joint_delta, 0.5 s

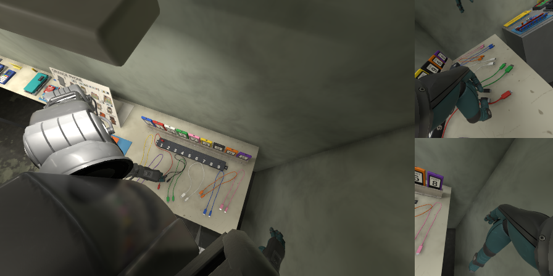R joints -54 12 4 143 5 -52 9, 251 -266 257, -1 0 -100, 100 0 -1, 96, tips 15 -12 123, 21 106 124, 4 106 125, -13 107 122. L joints -19 63 -84 98 -96 -34 121, -22 253 50, 1 -5 -100, -67 74 -4, 11, tips 17 -28 106, 18 -66 108, 6 -43 74, -10 -40 66. Torso joints 692. Base. Camera 191 42 967, 19 25 -95, 80 -59 0

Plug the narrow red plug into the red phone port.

R500500500500501500500500 L522459490442465526568501t500500500i500500500m500499500r500500500 B500500500
